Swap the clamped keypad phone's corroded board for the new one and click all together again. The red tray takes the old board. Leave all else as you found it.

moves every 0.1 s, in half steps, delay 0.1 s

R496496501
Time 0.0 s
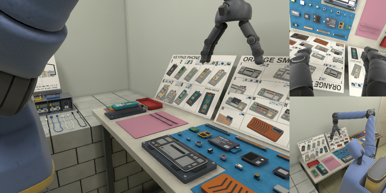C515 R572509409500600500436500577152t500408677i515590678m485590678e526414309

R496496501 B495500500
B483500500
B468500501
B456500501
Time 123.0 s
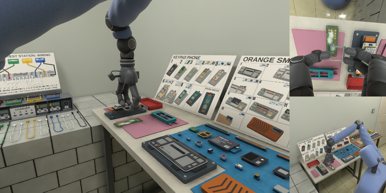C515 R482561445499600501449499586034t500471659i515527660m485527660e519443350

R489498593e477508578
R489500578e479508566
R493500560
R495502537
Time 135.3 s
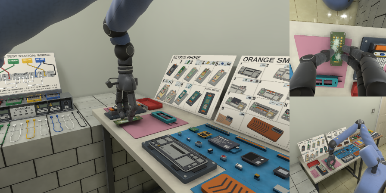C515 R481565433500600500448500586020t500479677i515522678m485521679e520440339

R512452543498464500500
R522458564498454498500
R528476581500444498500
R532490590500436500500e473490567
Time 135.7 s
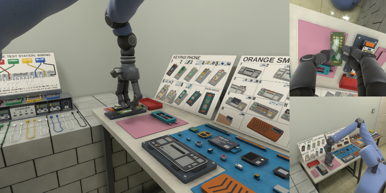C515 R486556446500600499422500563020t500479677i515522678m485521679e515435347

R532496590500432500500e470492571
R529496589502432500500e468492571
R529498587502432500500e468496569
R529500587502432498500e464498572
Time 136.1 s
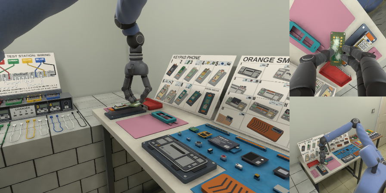C515 R493556462499600499403499525020t500479677i515522678m485521679e508432362

R532500590502432498500e461500577
R532498592504434497500e457500577
R531498588504440499500e457504577
R526500581502450500500
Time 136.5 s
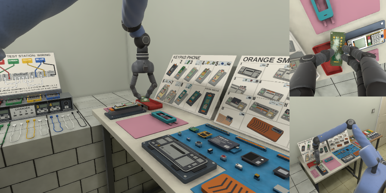C515 R500556481499600499403499476020t500479677i515522678m485521679e498432379

R521508562502462498500
R515518544502472498500
R507524523502486498500
R499522506502496498500e517530508
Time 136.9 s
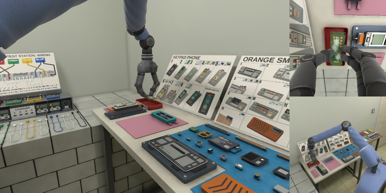C515 R505558494499600498412499452020t500479677i515522678m485521679e493435389

R498516498e526532498
R498508498502500500500e520528499
R498502500e510518502
hold
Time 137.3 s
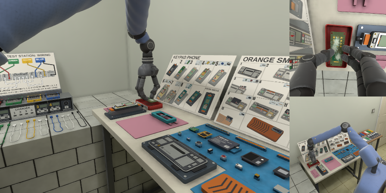C515 R505562494500600500413500451019t500479677i515521678m485521679e497439388

hold
R496498501
R498500500
R500510500
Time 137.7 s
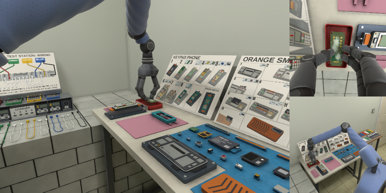C515 R505562494500600500413500451019t500479677i515521678m485521679e497440388

R500518500
R500520500
R498518500
R498512500
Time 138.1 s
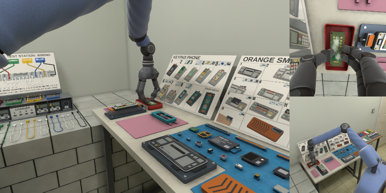C515 R505567494500600499413500451019t500479677i515521678m485521679e498442389

R498508500
hold
R496500501
hold
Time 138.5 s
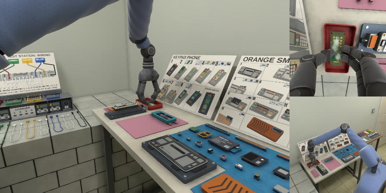C515 R505568494500600500413500451019t500479677i515521678m485520678e499443389

hold
R498498500
Rt500503499
Rt500500499i500499500m500499499
Rt500498500i500501500m500501500
Rt500497500m500502500
Rm500502500
Rm500502500
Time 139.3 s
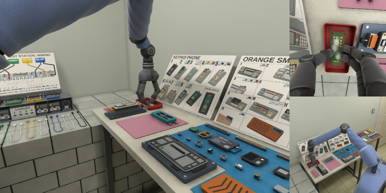C515 R505568494500600500413500451022t500477677i515522678m485522678e499443389

R498496500
R498492500
R498484500
R496478499
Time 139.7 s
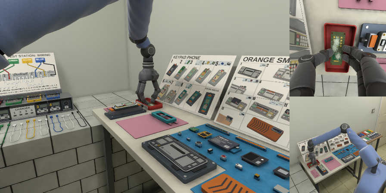C515 R505567494500600500413500451024t500476677i515522678m485523678e498442389

R498470498
R498466500
R498470500
hold
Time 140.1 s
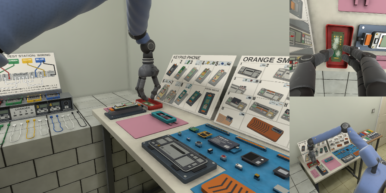C515 R505561494500600500413500451024t500476677i515522678m485523678e497439388

hold
hold
R498496500t500499500i500501500
R497486496t500491500i500509500m500509500
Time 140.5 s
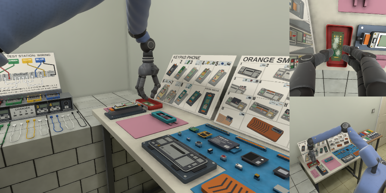C515 R505561494500600500413500451024t500476677i515522678m485523678e497439388

R501478490t500483500i500517500m500517500
R506474471i500516500
R511478450e516480459
R517486427e525480440
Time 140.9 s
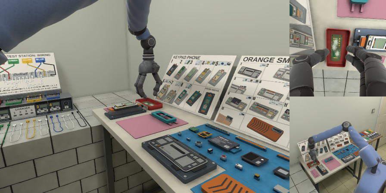C515 R507557488500600500413500451056t500460677i515538678m485538678e499435381

R521494412e534486428
R524498401498500502500e539490419
R524496399
R522496400e548508412
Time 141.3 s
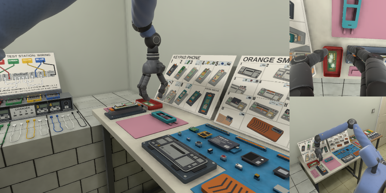C515 R512556468499600500413499451058t500459677i515540678m485540678e506431363

R524496399498498502500e553524409
R526496401
R524500405
R517508423496500501500
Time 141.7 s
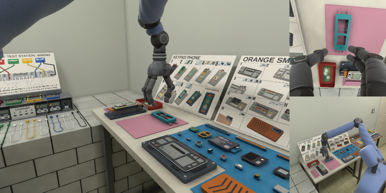C515 R518556445498600500413498451058t500459677i515540678m485540678e515434342

R510520446
R506528471
R501526490
R498518498
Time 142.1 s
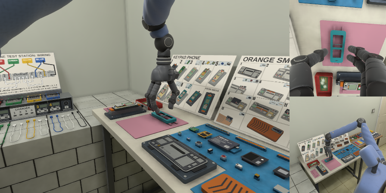C515 R519562439498600498413497450058t500459677i515540678m485540678e518437337

R496508501
hold
R498498500
hold
hold
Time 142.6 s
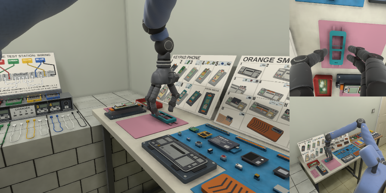C515 R519563439498600498413497450058t500459677i515540678m485540678e519437337

R498506500
R498512502e514524502
R498518502e520534501
R498518500e520534499
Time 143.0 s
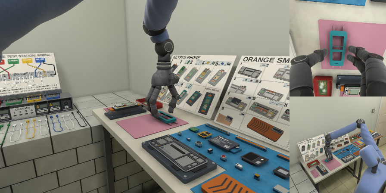C515 R519566439498600498413497450058t500459677i515540678m485540678e521441338

R498514498e514526500
R496512501e508518501
R496508501
R498504500
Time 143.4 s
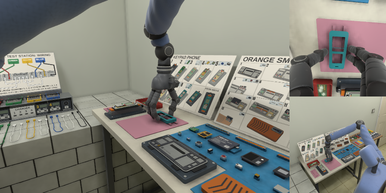C515 R519569439498600498413497450058t500459677i515540678m485540678e522444338

R498500500
hold
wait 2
Rt500505500i500495500m500494500
hold
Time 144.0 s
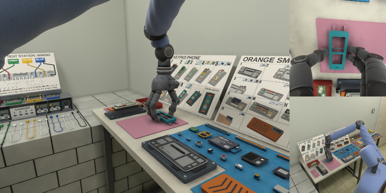C515 R519569439498600498413497450058t500459677i515540678m485540678e523445338

Rt500505500i500495500
Rt500505500i500495500m500494500
Rt500501500i500495500m500499500
Rt500511497i500493498m500492498
Rt500522493i500485496m500484495
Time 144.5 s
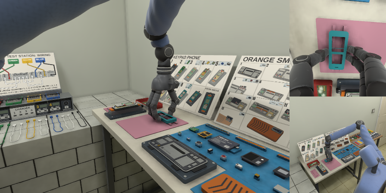C515 R519569439498600498413497450048t500463677i515534678m485534679e523444338

Rt500531488i500478493m500477492
R498496500t500530490m500477493
R498492500i500477493m500476493
R498486500t500529490
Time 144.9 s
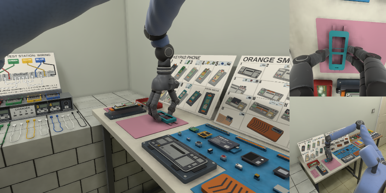C515 R519569439498600498413497450045t500465676i515534678m485533678e522444338

R496478501500502500500
R490468503500510500500
R483456509500524500500
R466452519500540500500
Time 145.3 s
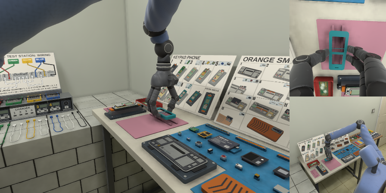C515 R518563440498600499409497458045t500465676i515534678m485533678e522442337

R448460528500554500500e493494521
R436476534500562500500e495500531
R435488536500564500500
R437494536500566500500
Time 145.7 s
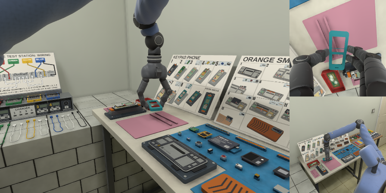C515 R506558447498600500400498499045t500465676i515534678m485533678e520441342

R439496535500566500500
R439498535500566500500e498518541
R438498533500566502500e494510539
R434498534500566502500e478486542
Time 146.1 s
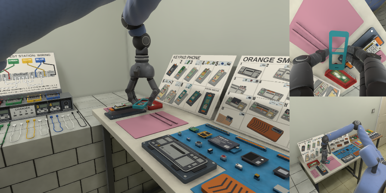C515 R494558454498600501411498546045t500465676i515534678m485533678e519444351

R433496536500566500500e476486546
R433496538500560500500e483502547
R439498535500552502500e490512544
R450498528500540502500
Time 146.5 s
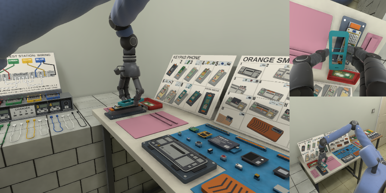C515 R481558462499600501439498580045t500465676i515534678m485533678e514442361

R462498520502526500500
R475500512502512500500
R487504506500504500500
R496504503
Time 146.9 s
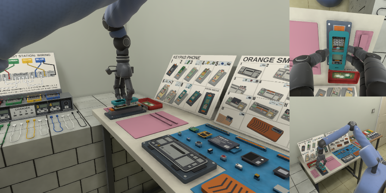C515 R475558465499600502450498587045t500465676i515534678m485533678e513443365

hold
hold
hold
R498504500
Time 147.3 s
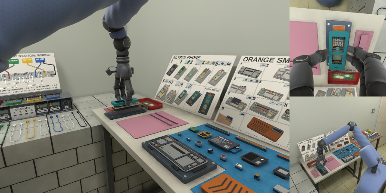C515 R475559465499600502450498587045t500465676i515534678m485533678e513444365

R498510500502500502500
R498512500
R498510498500500500500
R496508499
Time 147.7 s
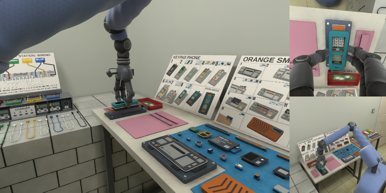C515 R476561465498600502450497587045t500465676i515534678m485533678e515446365

R496506501
R498504500
R498504500
hold
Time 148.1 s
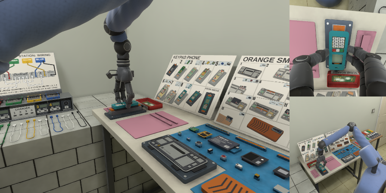C515 R476563465499600502450497586045t500465676i515534678m485533678e515447366

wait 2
R498504500
R498510500
R498514500
R498518500
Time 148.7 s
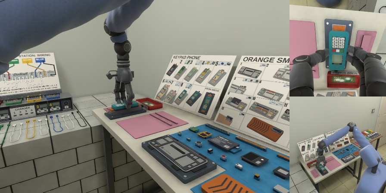C515 R476563465499600503450497587045t500465676i515533677m485533678e515447366

R498518500
hold
R498510500
R498504500
R498502500
R498500500
